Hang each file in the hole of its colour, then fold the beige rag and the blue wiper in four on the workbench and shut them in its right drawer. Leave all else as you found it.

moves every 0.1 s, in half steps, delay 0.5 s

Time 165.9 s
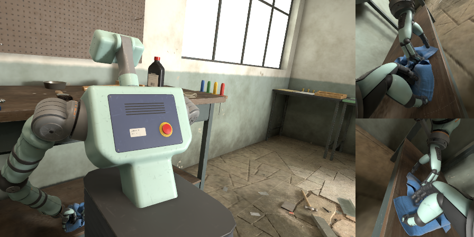C513 R411707519495600499404495471036t512514605i518563605m503563606e484612514 L389707505501600505474505403038t513487605i518436605m503436606e373609434

Rt501508498m500495499 L502498499t499505502i500499501
R503494498t499499501i500499500m500497500 L503498498t499506502i500498501
Rt499495502 Lt499506502i500498501m500500501
R503496498t499494502i500502501m500500501 Lt499506502i500498501
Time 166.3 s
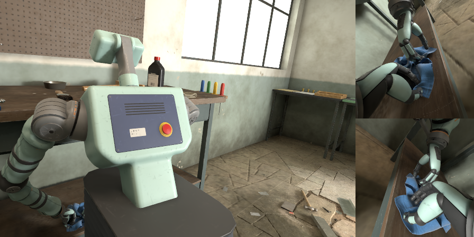C513 R411707519495600499404495471019t513527603i518556604m503559604e483612513 L389708504501600505474505404007t514466600i518449603m503443604e373609434

Rt499495502i500503501 L503500495t499506502i500498501
R503498498t499496502 Lt499506502
Rt500496501i500503501 Lt499506502
hold
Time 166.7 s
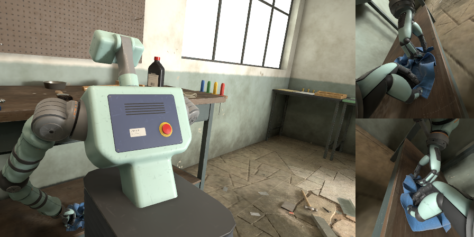C513 R411707518495600499404494471008t514532602i518551603m503555604e484613513 L389708505501600505474506404009t514468602i518448604m503445604e374609435

Rm500500501 Li500499501
Ri500502501 Lt500506502
R504496499t500496501i500503501m500501501 Lt500507502i500498500
Rt499500502i500499502m500497501 L502500496t500502502i500502500m500504500
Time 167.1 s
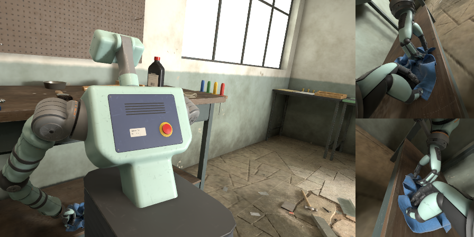C513 R411708518494600499404494471012t513529603i518552604m503555604e482612512 L389708505501600505474506404011t513469602i518447605m503445605e374608435

Ri500499501 Lt500505501i500499500m500499500
Rt499499501i500500501m500499501 Lt500499500i500505499m500501500
Rt500506498i500496499m500497499 Lt500491497i500509497m500503499
R504498499t501513495i500492497m500494498 Lt501487495i499512496m500506498
R504496499t501516495i499490497m500493498
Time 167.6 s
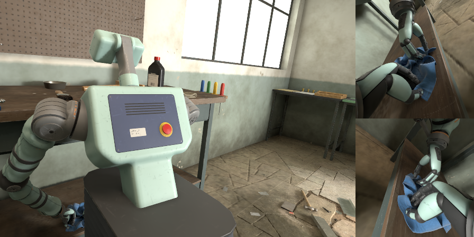C513 R411708519494600499405494471014t513527603i518553604m503554605e483612513 L389708505501600505474506404011t513470603i518447605m503445605e373608435

R506494498t501513495i499492497 Lt501491497
Li500507498
R504496499t501512495i500491496m501495498 Li500508498
Ri500491497 L505500496t501491496m500503499
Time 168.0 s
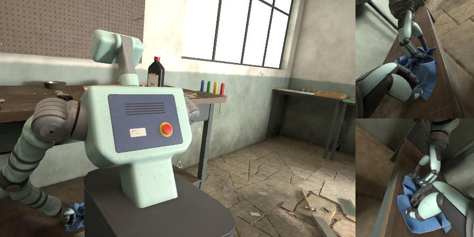C513 R411707519494600499405494471008t513530604i518550605m503552605e483612513 L389708505501600505474505404003t514466602i518452603m503448604e373609435

L505500496t501490496i500509497
R503498498
Rt501513495 Lt501489496m500503500
hold
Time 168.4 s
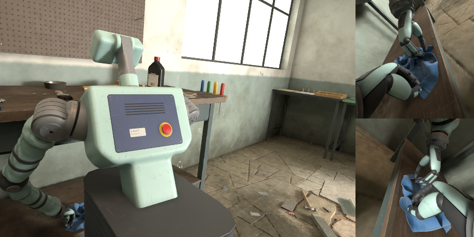C513 R411708519494600499405494471001t513535602i517548604m503549604e483613513 L389708505501600505474505404000t513464602i517452604m503450603e373609435

Li499509497
R504496499i500490496 Lt501488496i499510497m500504499
Rm500495498 Lt501488495i499510496
hold
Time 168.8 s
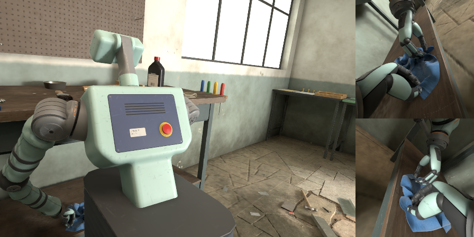C513 R411708519494600499404494471001t514535603i517547604m504548604e483612513 L389708505501600505474506404000t514465602i518453604m503451603e373608435

Lt501487495i500511496m501504498
R505496496
hold
hold
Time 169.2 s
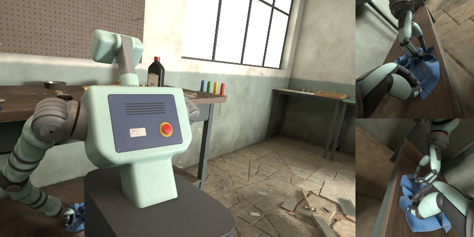C513 R411707519494600499404494471001t514535603i518547604m504549604e483612513 L389708505501600505474506404000t513465602i517453605m503452604e373608435

hold
R501484502 L508492491m500505498
R503470498 L510480490
R507450489 L509456493t501486494
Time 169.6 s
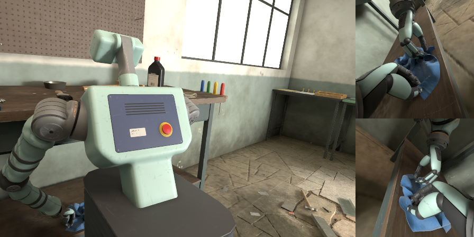C513 R411707518494600499404494471000t514535603i519547604m504549604e483613513 L389708505501600505474506404000t514465603i518453605m504452604e373608435

R513436484 L511436488
R522428480497500500500 L515428483i499512495
R532424479497502500500 L519426479502502499500
R549422481497506502500 L530424471503504498500
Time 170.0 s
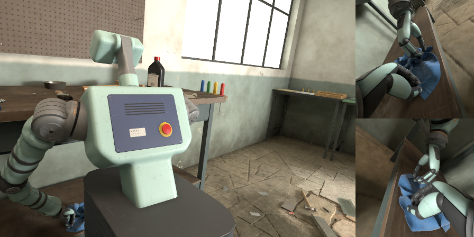C513 R411705519495600499404495471000t514535603i519547605m504548604e487612517 L390706504502600505474505404000t514465603i518453605m504452604e373610431

R566420483497508505500 L543422464506504498500
R580420485498508507500 L552422459506504498500
R590422485498510507500 L554422455506506498500
R593422485498512507500 L555422454508506497500
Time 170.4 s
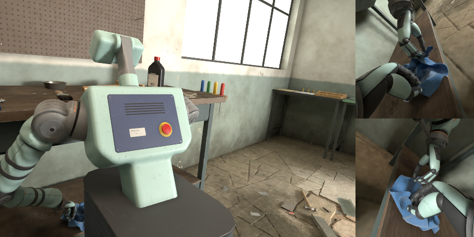C513 R415691516495600499404495471000t514535603i519547605m504548604e500608531 L392692501501600505474506404000t514465603i519453605m504452604e372610416

R591422486498512507500 L556422455508506497500
R587426487498510507500 L555426456506506495500
R580432488497508505500 L552432459506506495500
R561450490498506504500 L539448469
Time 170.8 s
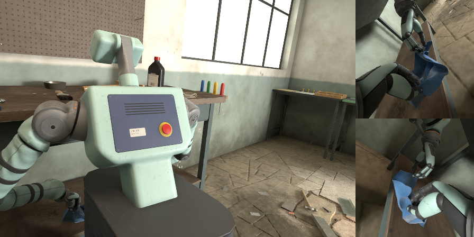C513 R431674512490599498403490478000t514535603i519547605m504548604e526608532 L402675493502600510471510405000t514465603i519453605m504452604e372608401

R541468493500504503500 L525466480503504498500
R520484497498502501500 L514482489
hold
hold
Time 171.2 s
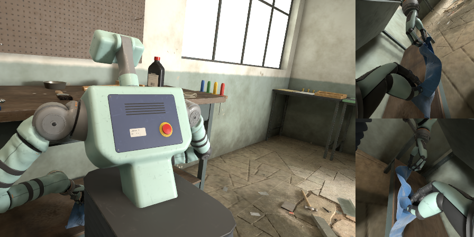C513 R450658510484599498402484486000t514535603i519547605m504548604e549601529 L413659484505599515467516407000t514465603i519453605m504452604e375606389

hold
hold
hold
L499500498
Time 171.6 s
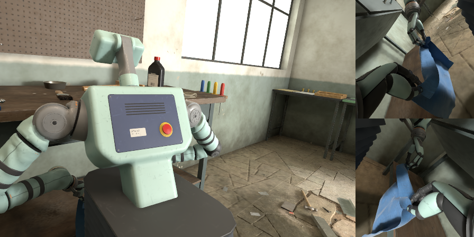C513 R455653509483598497402483488000t514535603i519547605m504548604e556598527 L416654481506599516466517408000t514465603i519453605m504452604e375605386

hold
L499500498
hold
hold
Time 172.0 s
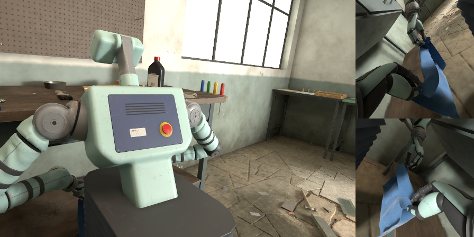C513 R455654509483599497402483488000t514535603i519547605m504548604e556598527 L417654481506599516466517408000t514465603i519453605m504452604e375605387

hold
hold
hold
hold
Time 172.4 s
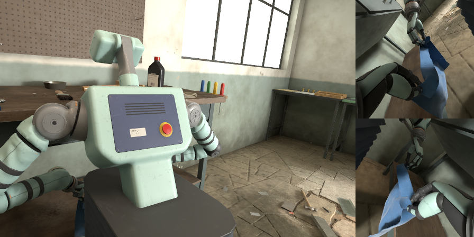C513 R455654509483599497402483488000t514535603i519547605m504548604e556598527 L416655481506599516466517408000t514465603i519453605m504452604e375605387

hold
hold
hold
hold
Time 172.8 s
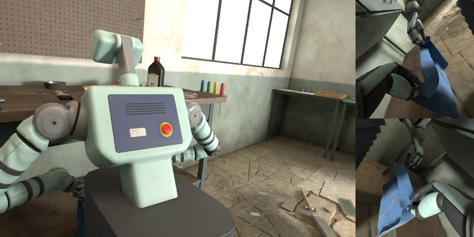C513 R455654509483599497402483488000t514535603i519547605m504548604e556598527 L416655481506599516466517408000t514465603i519453605m504452604e375605387

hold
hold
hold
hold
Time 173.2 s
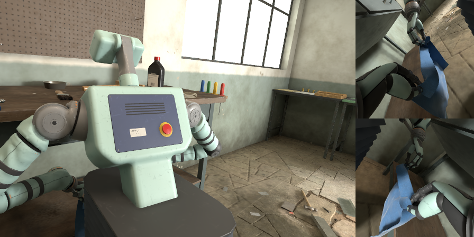C513 R455654509483599497402483488000t514535603i519547605m504548604e556598527 L416655481506599516466517408000t514465603i519453605m504452604e375605387

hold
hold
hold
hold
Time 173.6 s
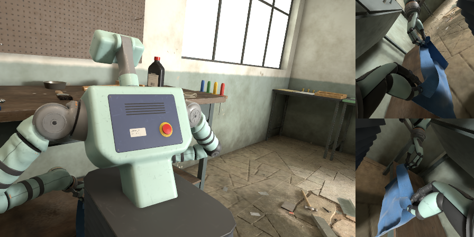C513 R455654509483599497402483488000t514535603i519547605m504548604e556598527 L416655481506599516466517408000t514465603i519453605m504452604e375605387

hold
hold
B500496501
B499488503
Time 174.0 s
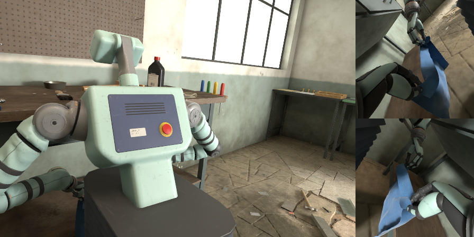C513 R455654509483599497402483488000t514535603i519547605m504548604e556598527 L416655481506599516466517408000t514465603i519453605m504452604e375605387

B498478506
R503496500 B498468509
B497458512
B497450514
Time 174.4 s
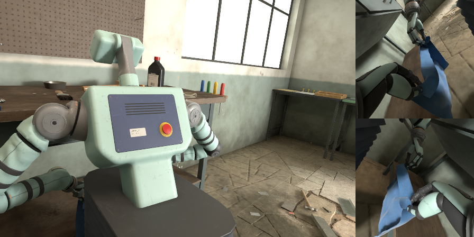C513 R456654509483599498402483488000t514535603i519547605m504548604e556598528 L416655481506598516466517408000t514465603i519453605m504452604e375605387

B497444516
B496439517
B496436518
B496434519
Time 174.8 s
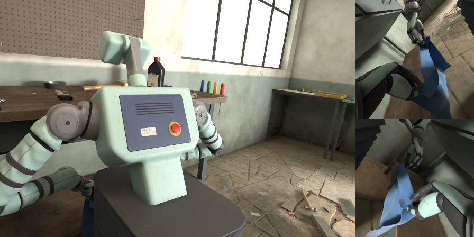C513 R465653515483599497403483485000t514535603i519547605m504548604e564598537 L426655486506598516468517407000t514465603i519453605m504452604e388605391

B496434519
B496436519
B496440517
B497444515
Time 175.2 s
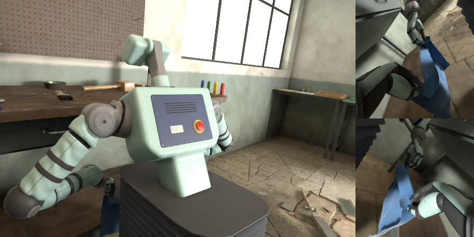C513 R482654528483599496404483480000t514535603i519547605m504548604e580598554 L445655497505599516473517405000t514465603i519453605m504452604e412605400

B497452514
B497460512
B498469509
B499478506
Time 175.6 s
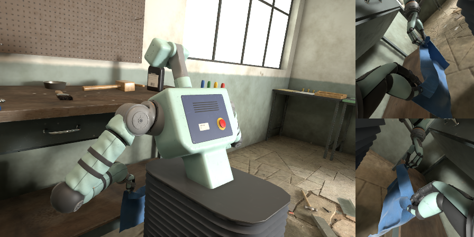C513 R500653542483598495405483475000t514535603i519547605m504548604e596598574 L465655509504599517479517404000t514465603i519453605m504452604e437605410

B499488503
hold
hold
hold
